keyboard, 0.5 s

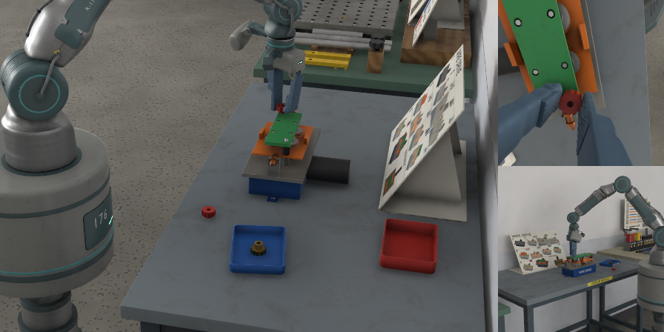R 85 795 1843, 0 100 1, -74 0 67, 27. Base. Camera 941, 1 46 89, 100 -2 0

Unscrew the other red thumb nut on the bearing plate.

> a1 s13 q64 x26
